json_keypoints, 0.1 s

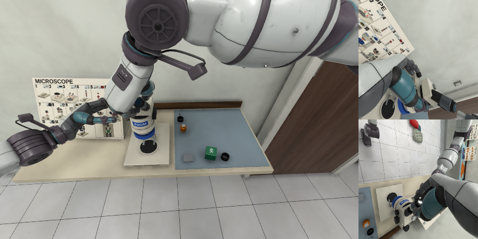R 582 90 1102, 69 -1 -73, -44 79 -43, 22, tips 21 36 153, 34 80 155, 9 78 154. L 680 216 995, 17 -99 0, -98 -17 13, 100, tips 21 2 153, 34 -118 155, 9 -118 154. Base. Head -3 43. Camera 231 -3 1354, 73 -4 -68, -5 -100 0
{"right": {"points": [500.0, 91.1, 1189.4, 591.5, 72.9, 1111.1, 573.1, 106.2, 1093.2], "thumb": [21.2, 36.4, 152.9], "index": [33.6, 79.5, 154.6], "middle": [8.7, 78.3, 153.7]}, "left": {"points": [660.4, 334.5, 995.7, 621.6, 206.3, 1003.3, 739.1, 226.2, 987.4], "thumb": [21.3, 2.3, 153.3], "index": [33.5, -118.2, 154.7], "middle": [8.8, -118.3, 154.3]}, "base": [0.0, 0.0, 0.000], "head": [-0.053, 0.746]}

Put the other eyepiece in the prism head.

{"right": {"points": [511.2, 93.1, 1176.4, 600.6, 81.1, 1096.1, 588.6, 102.2, 1084.1], "thumb": [23.9, 54.2, 147.8], "index": [32.4, 67.9, 151.2], "middle": [8.4, 72.1, 151.3]}, "left": {"points": [661.1, 333.5, 995.8, 622.3, 205.2, 1003.4, 739.9, 225.1, 987.4], "thumb": [21.5, 2.2, 153.7], "index": [33.5, -118.1, 154.9], "middle": [8.9, -118.3, 154.3]}, "base": [-0.1, 0.0, 0.000], "head": [-0.050, 0.747]}
